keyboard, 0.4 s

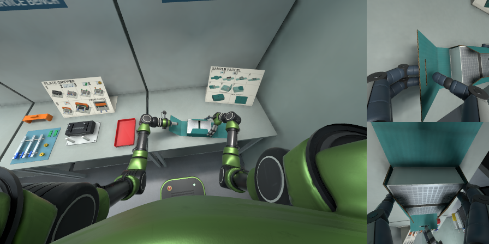R 188 841 440, -49 87 -9, 11 -5 -99, 126, tips 0 -74 145, 12 72 146, -12 67 148. L -83 822 451, 38 84 37, 92 -33 -19, 18, tips 0 17 130, 12 -18 131, -12 -19 130. Base. Camera 892, 0 87 50, 100 0 0

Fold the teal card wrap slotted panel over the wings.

R> x15 L> d14 r8 x17 thumb 0 -7 0 index 0 6 0 middle 0 6 1
